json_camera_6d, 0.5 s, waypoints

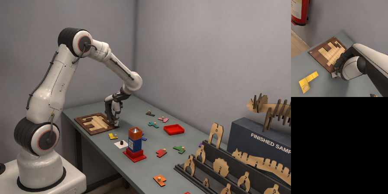R -184 130 1397, -3 93 36, -74 -26 62, 2, tips 21 53 177, 34 76 178, 9 76 178, -14 58 88, -30 57 79. Base. Camera 665, 5 -94 -34
{"arm": {"position": [-0.184, 0.130, 1.397], "rotation": [-0.670, 0.246, -0.700, -0.741, -0.259, 0.619], "gripper": 0.002, "thumb": [0.021, 0.053, 0.177], "index": [0.034, 0.076, 0.178], "middle": [0.009, 0.076, 0.178], "ring": [-0.014, 0.058, 0.088], "little": [-0.030, 0.057, 0.079]}, "base": [0.000, 0.000, 0.000]}

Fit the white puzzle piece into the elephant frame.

{"arm": {"position": [-0.222, 0.135, 1.388], "rotation": [-0.344, 0.319, -0.883, -0.938, -0.151, 0.312], "gripper": 0.000, "thumb": [0.021, 0.056, 0.176], "index": [0.034, 0.074, 0.177], "middle": [0.009, 0.075, 0.178], "ring": [-0.014, 0.058, 0.089], "little": [-0.030, 0.057, 0.080]}, "base": [0.000, 0.000, 0.000]}
